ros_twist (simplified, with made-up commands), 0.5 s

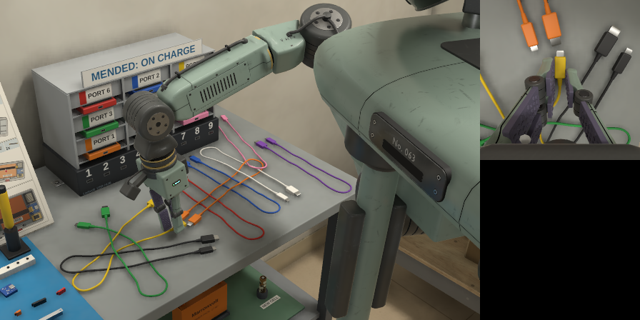R 514 290 34, 6 -16 -99, -92 -39 1, 12. Base. Camera -392 490 737, 80 -29 -52, -33 -94 2

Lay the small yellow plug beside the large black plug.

twist: {linear: {x: -0.019, y: 0.001, z: -0.024}, angular: {x: -0.01, y: 0.00, z: -0.08}}
gripper: {position: 0.000}
cmd_vel: {linear: {x: 0.000, y: 0.001}, angular: {z: 0.000}}
